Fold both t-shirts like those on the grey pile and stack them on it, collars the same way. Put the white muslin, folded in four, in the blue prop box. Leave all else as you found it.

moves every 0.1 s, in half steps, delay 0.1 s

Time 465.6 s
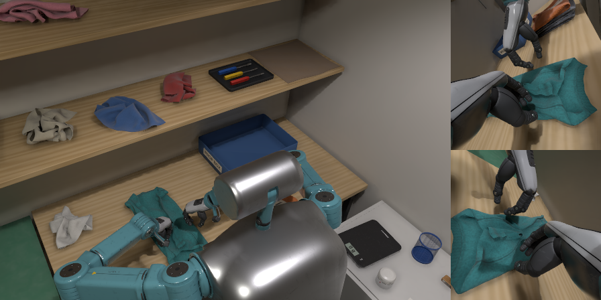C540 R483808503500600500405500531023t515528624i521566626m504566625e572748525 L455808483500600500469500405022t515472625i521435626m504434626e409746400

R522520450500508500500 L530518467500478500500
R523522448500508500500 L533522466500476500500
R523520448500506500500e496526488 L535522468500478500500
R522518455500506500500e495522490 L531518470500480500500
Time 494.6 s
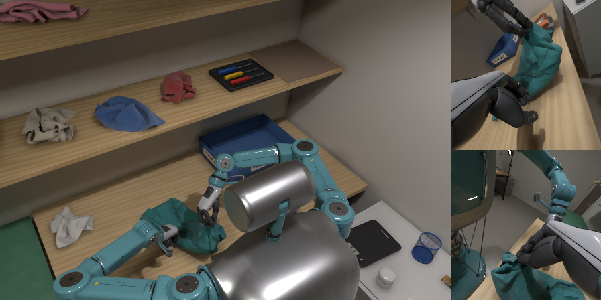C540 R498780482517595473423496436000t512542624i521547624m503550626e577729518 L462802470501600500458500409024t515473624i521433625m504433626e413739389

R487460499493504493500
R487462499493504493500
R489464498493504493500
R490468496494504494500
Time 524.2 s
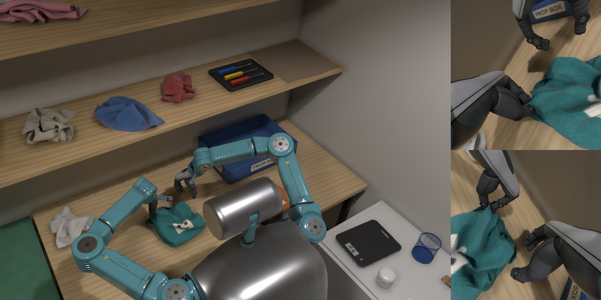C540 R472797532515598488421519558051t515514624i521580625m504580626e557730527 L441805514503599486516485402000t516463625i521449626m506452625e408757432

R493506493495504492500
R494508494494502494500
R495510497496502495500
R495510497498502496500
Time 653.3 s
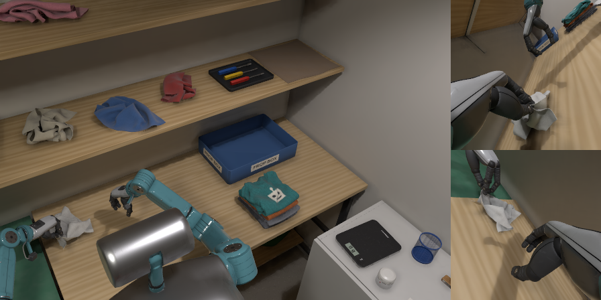C540 R413795507497600496417499556044t515517624i521576625m504576625e494785478 L359803483517593532457537418000t513458624i522451625m502450625e356781382

hold
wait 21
L510486492501500498500
L521472482
R500500500 L527466477503500499500
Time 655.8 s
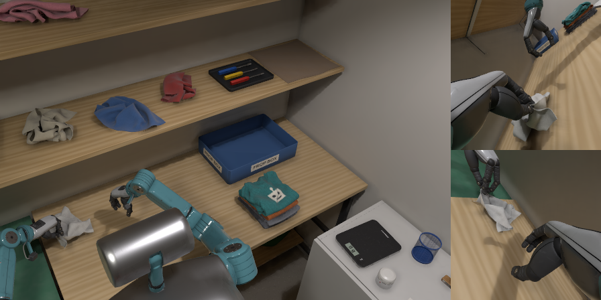C540 R413795507497600496417499556044t515517624i521576625m504576625e494785478 L360801482518593533457537418000t513458624i522451625m502451625e356781382

L529464476504500498500
L531460474504500498500
L532454473504500498500
L534452472
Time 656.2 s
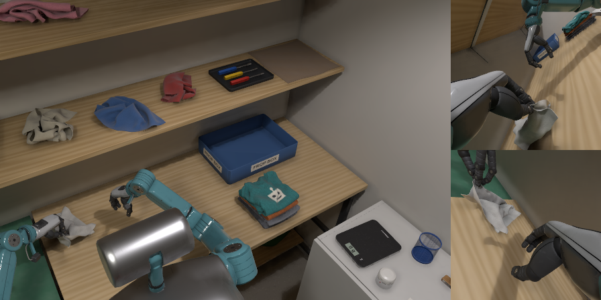C540 R413795507497600496417499556044t515517624i521576625m504576625e494785478 L367792477518592535457540419000t513458624i522451625m503451625e354781376

L536450473502502497500
L536448473505502496500
L538444474505500496500
L538442474505502496500
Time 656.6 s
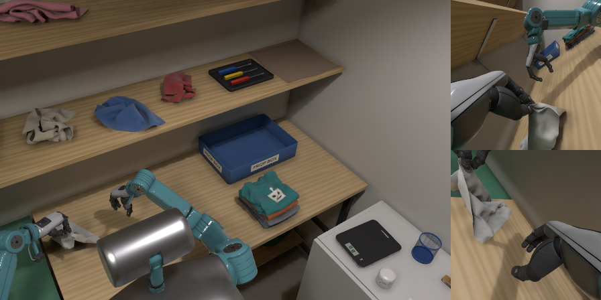C540 R413795507497600496417499556044t515517624i521576625m504576625e494785478 L375781471520590538458543420000t513458624i522451625m503451625e351780372

L537440476505502496500
L538440477508502495500
L538436477508504495500t508469484m502508496
L538434477508504495500
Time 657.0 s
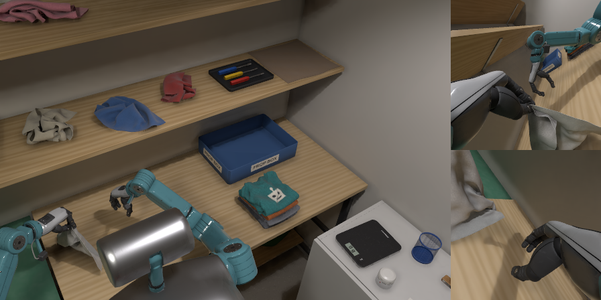C540 R413795507497600496417499556044t515517624i521576625m504576625e494785478 L383768466523588542458548423000t512456623i522452625m503454623e350777370

L537434479508504495500
L536436480508504495500e491476506
L533434481509504494500t507469483
L529434485509502494500
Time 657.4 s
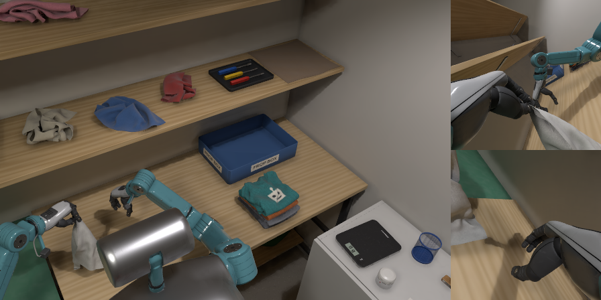C540 R413795507497600496417499556044t515517624i521576625m504576625e494785478 L391754462526585546457553427000t512455623i522451625m503454624e348773371

L526436488508504495500
L524436492508504495500
L521436492509504494500
L518440495510504492500
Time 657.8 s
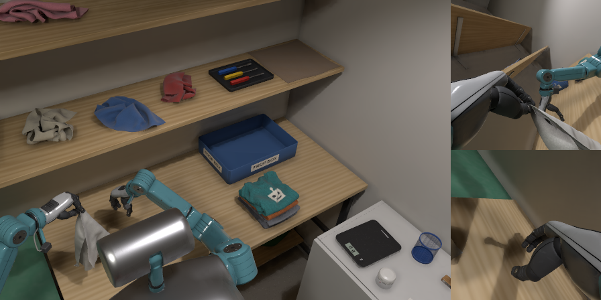C540 R413795507497600496417499556044t515517624i521576625m504576625e494785478 L397740460531581550458559431000t512455623i522451625m503454624e347768375

L515442495510504492500
L515444495509504494500
L514446497508502495500
L510452499508502495500
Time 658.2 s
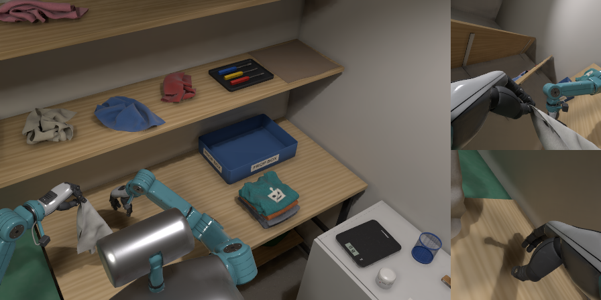C540 R413795507497600497417499556044t515517624i521576625m504576625e494785478 L400727459536576555459565436000t512455623i522451625m503454624e347763380

L507458500506502494500
L506474499
hold
Lm503509495
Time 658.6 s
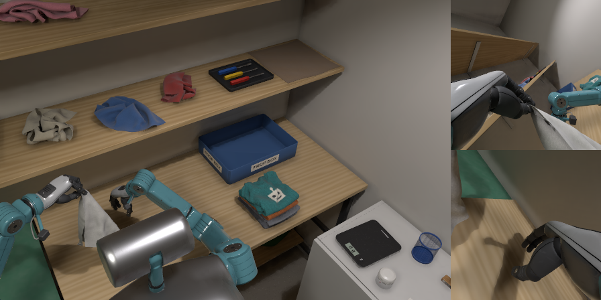C540 R413795507497600496417499556044t515517624i521576625m504576625e494785478 L402720459538573557460568439000t512455623i522451625m503454624e348759383

hold
hold
hold
hold
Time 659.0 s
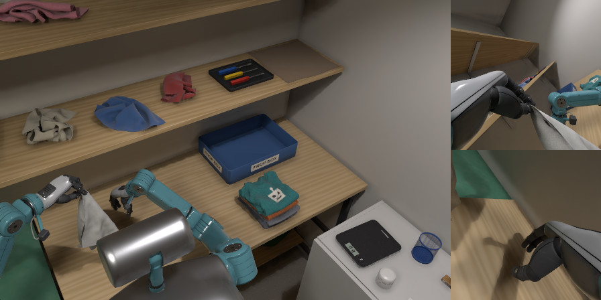C540 R413795507497600496417499556044t515517624i521576625m504576625e494785478 L402720459538573557460568439000t512455623i522451625m503454624e348759383

hold
hold
hold
hold
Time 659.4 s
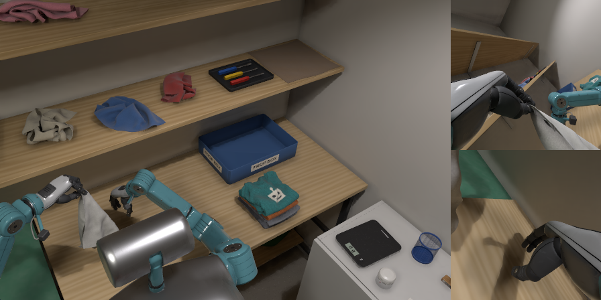C540 R413795507497600496417499556044t515517624i521576625m504576625e494785478 L402720459538573557460568439000t512455623i522451625m503454624e348759383

hold
hold
hold
hold
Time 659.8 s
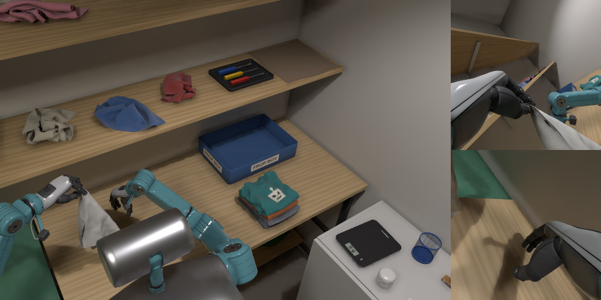C540 R413795507497600496417499556044t515517624i521576625m504576625e494785478 L402720459538573557460568439000t512455623i522451625m503454624e348759383

hold
hold
hold
hold
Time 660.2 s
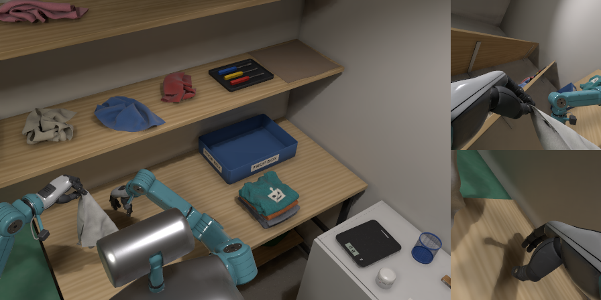C540 R413795507497600496417499556044t515517624i521576625m504576625e494785478 L402720459538573557460568439000t512455623i522451625m503454624e348759383

hold
hold
hold
hold
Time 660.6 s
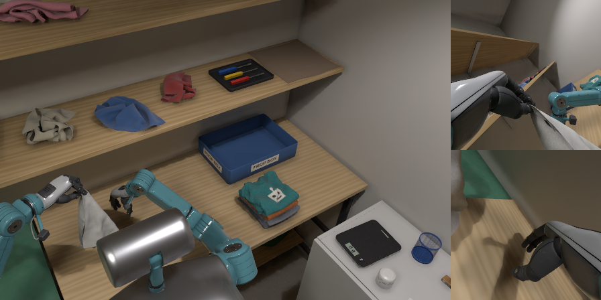C540 R413795507497600496417499556044t515517624i521576625m504576625e494785478 L402720459538573557460568439000t512455623i522451625m503454624e348759383

hold
hold
hold
hold
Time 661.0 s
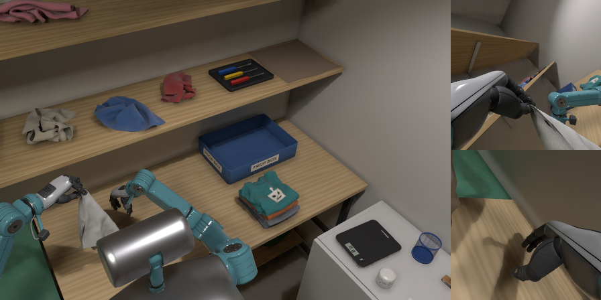C540 R413795507497600496417499556044t515517624i521576625m504576625e494785478 L402720459538573557460568439000t512455623i522451625m503454624e348759383

hold
hold
hold
hold
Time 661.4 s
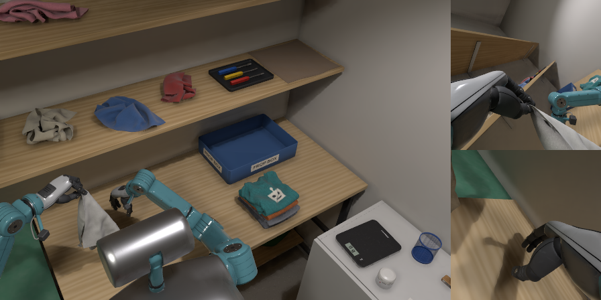C540 R413795507497600496417499556044t515517624i521576625m504576625e494785478 L402720459538573557460568439000t512455623i522451625m503454624e348759383

hold
hold
hold
hold
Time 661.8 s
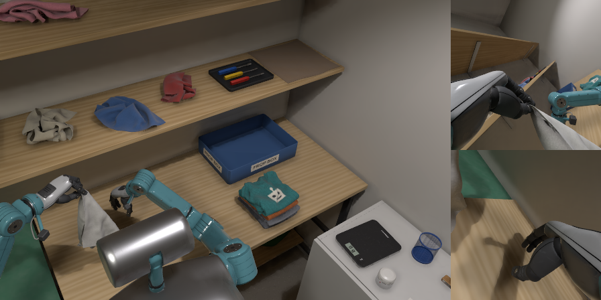C540 R413795507497600496417499556044t515517624i521576625m504576625e494785478 L402720459538573557460568439000t512455623i522451625m503454624e348759383

hold
hold
hold
Rm500501500
R507500497495502504500t500498500i500503500m500503500
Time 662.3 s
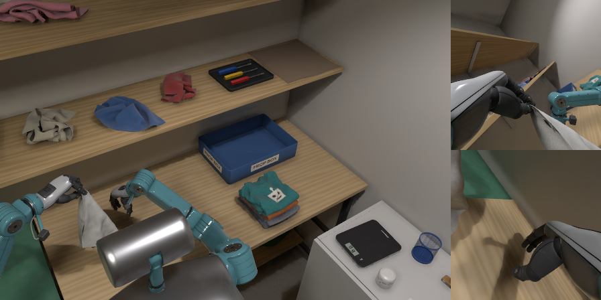C540 R413795507497600496417499556044t515517624i521576625m504576625e494785478 L402720459538573557460568439000t512455623i522451625m503454624e348759383

R515502495487504509500
R519504493484506511500i500502500 L500500500
R520504491483506513500
R518504490481508514500
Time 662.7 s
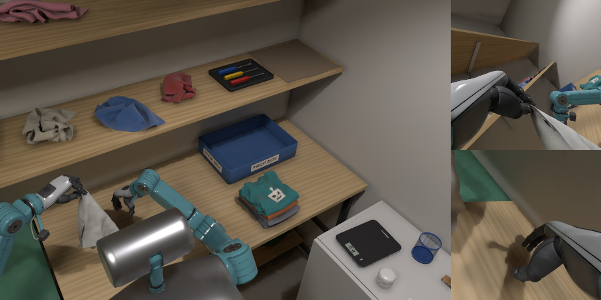C540 R415795506491599489419499558048t515515624i521579625m504579625e497787477 L402720459538573557460568439000t512455623i522451625m503454624e348759383

R519504488480508516500
R517506487480508516500
R517506487480508516500
R517506485478510517500
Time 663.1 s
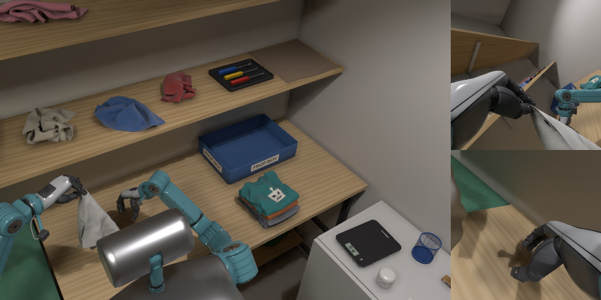C540 R419796503479595476422499563049t515515624i521579625m504579625e502793475 L402720459538573557460568439000t512455623i522451625m503454624e348759383

R516508482477510518500
R513510480477510518500
R510510478478510519500
R508512477480510520500
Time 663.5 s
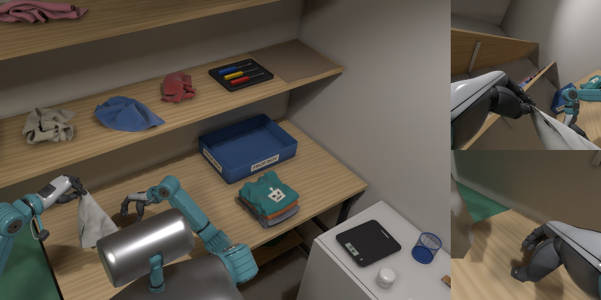C540 R422797499465586463427500569049t515515624i521579625m504579625e506799470 L402720459538573557460568439000t512455623i522451625m503454624e348759383

R506512475481510523500
R504514474482512521500
R503514473482512521500
R503514473483510523500
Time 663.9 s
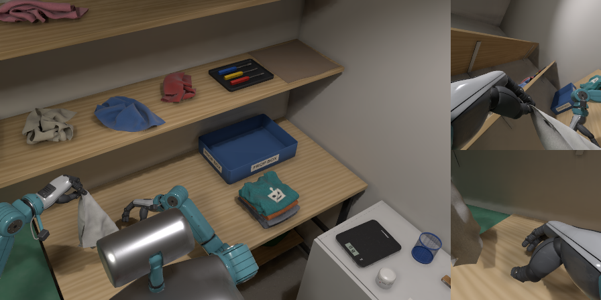C540 R423799493449573455433499574049t515515624i521579625m504579625e511807461 L402720459538573557460568439000t512455623i522451625m503454624e348759383

R501514472484510521500e523526453
R498514473483510520500e530520460
R497514472484510518500e526520459
R496514473487510517500e524518463
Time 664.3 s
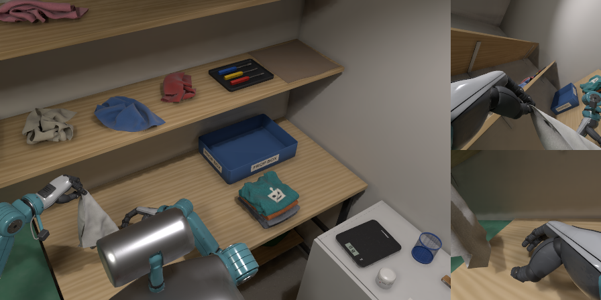C540 R422801487435558452439498580049t515515624i521579625m504579625e515813451 L402720459538573557460568439000t512455623i522451625m503454624e348759383

R494514475487508517500e526514467
R493514477488508516500e519512467
R494512480490506512500e508512465
R496506488493504507500
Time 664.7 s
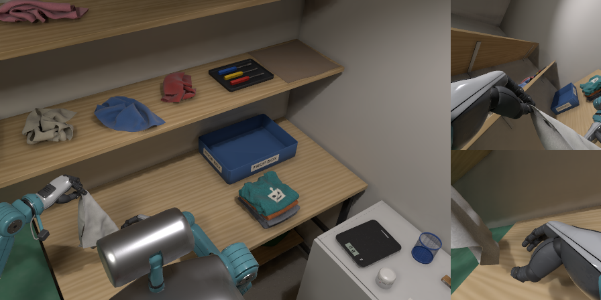C540 R421804482425545451445500584049t515515624i521579625m504579625e520817443 L402720459538573557460568439000t512455623i522451625m503454624e348759383

hold
hold
R500500500
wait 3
R503500499
hold
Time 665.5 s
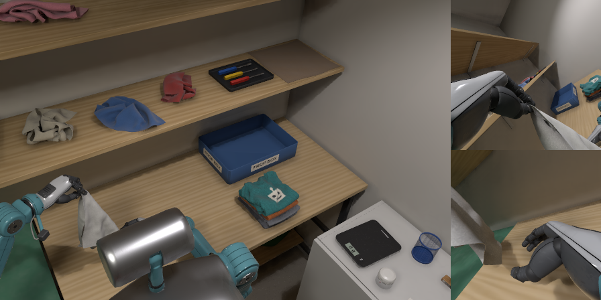C540 R420805480423541451447500585049t515515624i521579625m504579625e520818440 L402720459538573557460568439000t512455623i522451625m503454624e348759383

hold
hold
R498498492500506500500t500495500i500505500m500504500e505504489
R499496483500514500500e509508475
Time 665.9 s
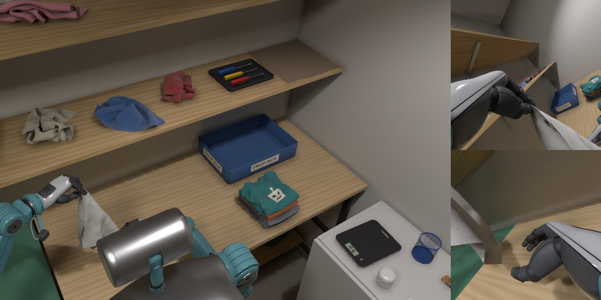C540 R420805480423541452447500585049t515515624i521579625m504579625e520818440 L402720459538573557460568439000t512455623i522451625m503454624e348759383

R499494476501520503500e510508466
R497494475501522503500i500501500e510508461
R492496476499524502500m500501500e500508460
R488496481499524502500e491508459
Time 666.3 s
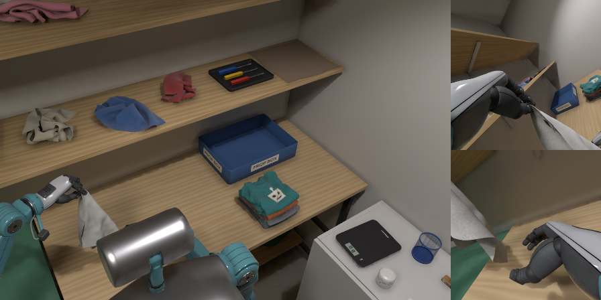C540 R420803476416540464460500592058t515511624i521583625m504583625e522819434 L402720459538573557460568439000t512455623i522451625m503454624e348759383

R485496486501520503500e485506467
R480498490499512502500e482504479
R477500492499508502500e480502487
R474500493499508502500e479502489
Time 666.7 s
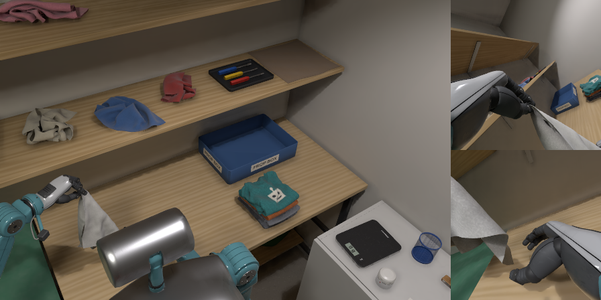C540 R416803473411538474472500596058t515510624i521583625m504583625e520820427 L402720459538573557460568439000t512455623i522451625m503454624e348759383

R473500490501508503500e479502489
R473500490501506503500e479502489
R475500491499506502500e481500493
R478498493499504502500e483498496
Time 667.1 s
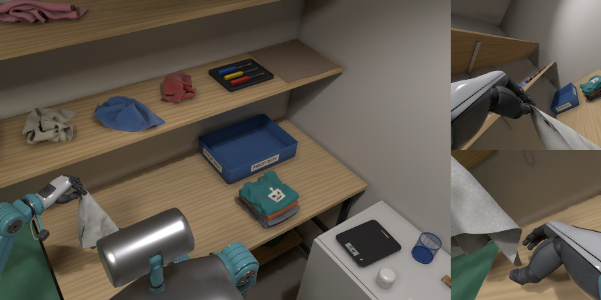C540 R410803471410537479477500597058t515510624i521583625m504583625e515821425 L402720459538573557460568439000t512455623i522451625m503454624e348759383

R488500497e489500498
R496500500500502500500e497500498
hold
hold
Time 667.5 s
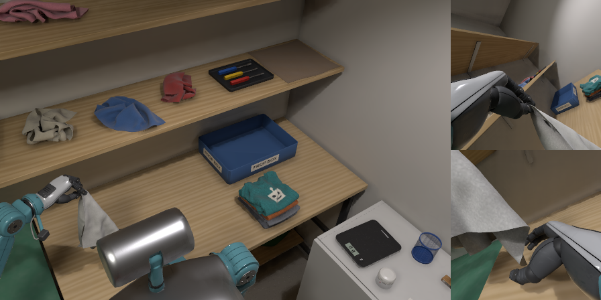C540 R408802471409536481479500598058t515510624i521583625m504583625e513821424 L402720459538573557460568439000t512455623i522451625m503454624e348759383

hold
R500502500
Rt500503500i500497500m500497500
Rt500505500i500495500m500495500
Rt500505500i500495500m500495500
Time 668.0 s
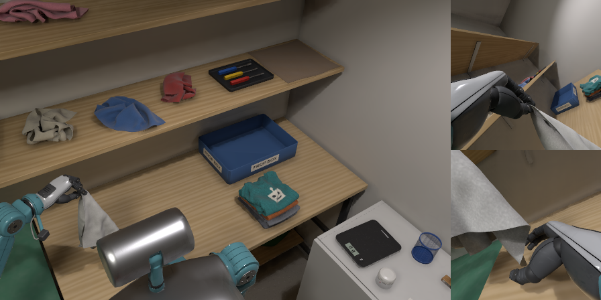C540 R408803471409536481479500598057t515511624i521583625m504583625e513821424 L402720459538573557460568439000t512455623i522451625m503454624e348759383

Rt500505500i500495500m500495500
Rt500504500i500495500m500495500
Rt500504500i500495500m500495500
Rt500504500i500495500m500495500
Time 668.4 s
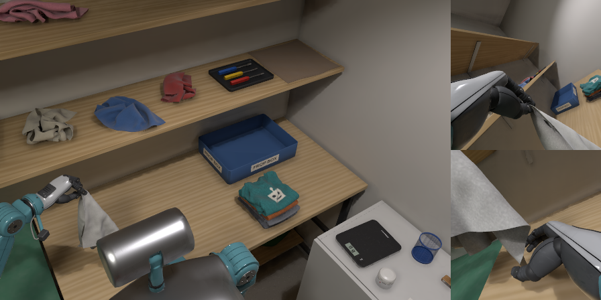C540 R408803471409536481479500598044t515517624i521576625m504576625e513821424 L402720459538573557460568439000t512455623i522451625m503454624e348759383

Rt500504500i500495500m500495500
Rt500504500i500495500m500495500
Rt500504500i500495500m500495500
Rt500504500i500495500m500495500
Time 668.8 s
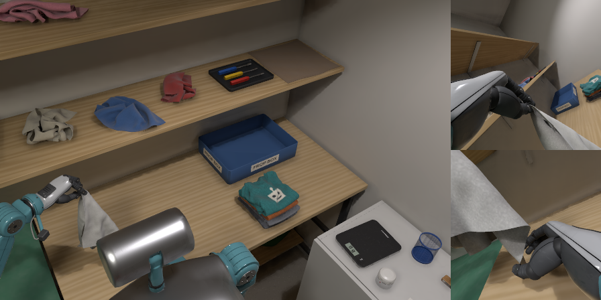C540 R408803471409536481479500598033t515521624i521570625m504570625e513821424 L402720459538573557460568439000t512455623i522451625m503454624e348759383

Rt500504500i500495500m500495500
Rt500505500i500495500m500495500
Rt500505500i500495500m500495500
Rt500505500i500495500m500495500
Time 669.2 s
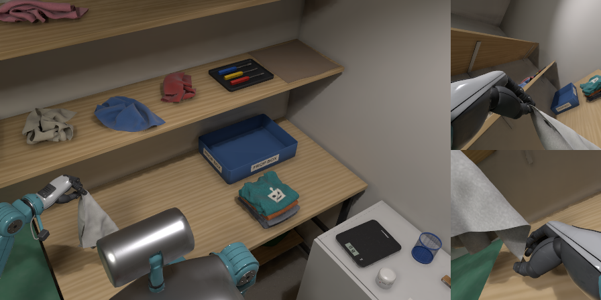C540 R408803471409536481479500598022t515526624i521563625m504563626e513821424 L402720459538573557460568439000t512455623i522451625m503454624e348759383

Rt500505500i500495500m500494500
Rt500505500i500495500m500494500
Rt500505500i500495500m500494500
Rt500505500i500494500m500494500
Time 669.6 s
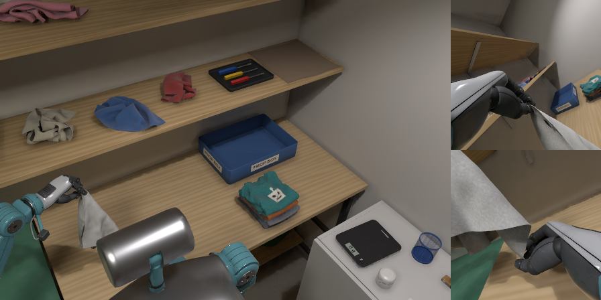C540 R408803471409536481479500598009t515532624i521557626m504556626e513821424 L402720459538573557460568439000t512455623i522451625m503454624e348759383

Rt500505500i500494500m500494500
Rt500505500i500494499m500494499
Rt500505500i500494498
Rt500507499
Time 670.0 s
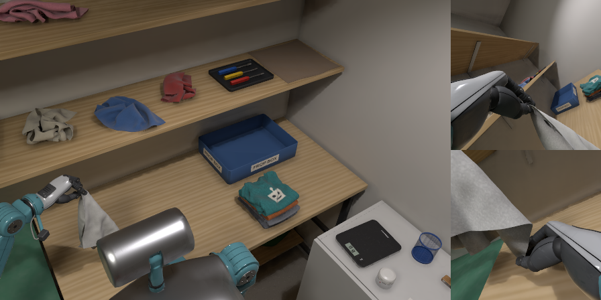C540 R408803471409536481479500598000t515537625i521552626m504550626e513821424 L402720459538573557460568439000t512455623i522451625m503454624e348759383

Rt500510497i499494498m500496498
Rt502523491i498485494m501492496
Rt504535483i497477489m501488493
Rt505537481i495477488m501488493
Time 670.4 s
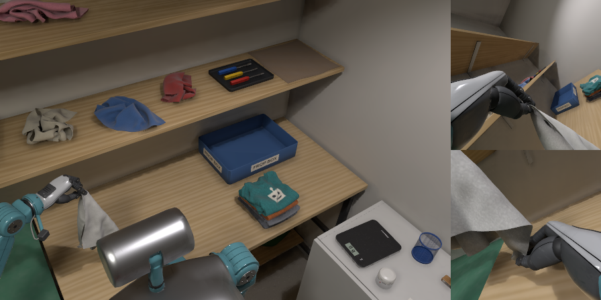C540 R408803471409536481479500598000t515538625i523549625m504547625e513821424 L402720459538573557460568439000t512455623i522451625m503454624e348759383

Ri494480489
Ri496478488m501489494
hold
Ri496475487
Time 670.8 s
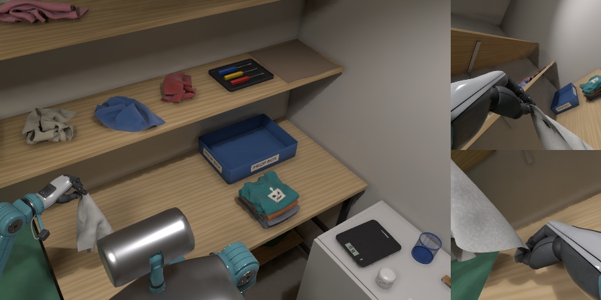C540 R408802471409536481479500598000t515544624i522550625m504545624e513821423 L402720459538573557460568439000t512455623i522451625m503454624e348759383

R500500500
hold
Rt505531483
hold
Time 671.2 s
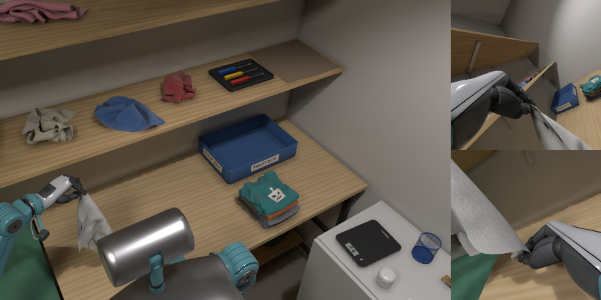C540 R408803471409536481479500598000t515544623i522550626m504546625e513821424 L402720459538573557460568439000t512455623i522451625m503454624e348759383

hold
hold
hold
hold
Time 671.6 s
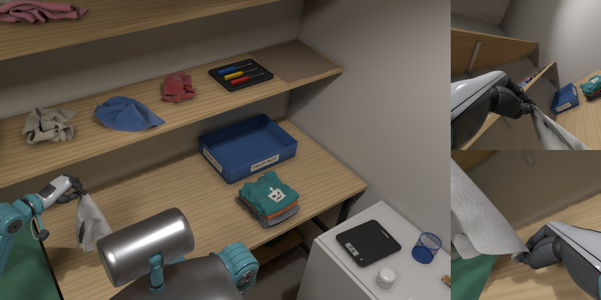C540 R408803471409536481479500598000t515544623i522550626m504546625e513821424 L402720459538573557460568439000t512455623i522451625m503454624e348759383

hold
hold
hold
hold
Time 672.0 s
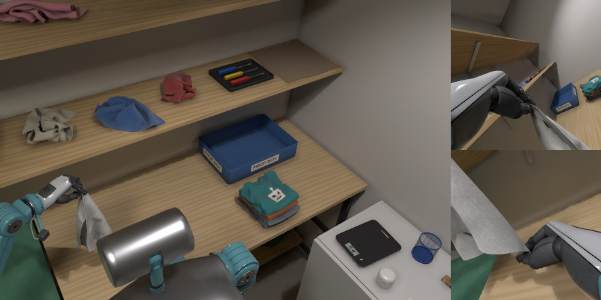C540 R408802471409536481479500598000t514544623i522550626m504546625e513821424 L402720459538573557460568439000t512455623i522451625m503454624e348759383

hold
hold
hold
hold
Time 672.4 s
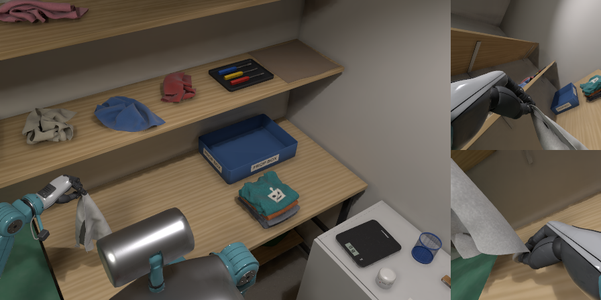C540 R408803471409536481479500598000t514544623i522550626m504546625e513821424 L402720459538573557460568439000t512455623i522451625m503454624e348759383

hold
hold
hold
hold
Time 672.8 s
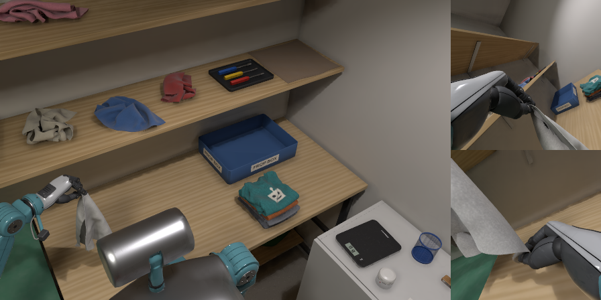C540 R408803471409536481479500598000t514544623i522550626m504546625e513821424 L402720459538573557460568439000t512455623i522451625m503454624e348759383

hold
hold
hold
hold
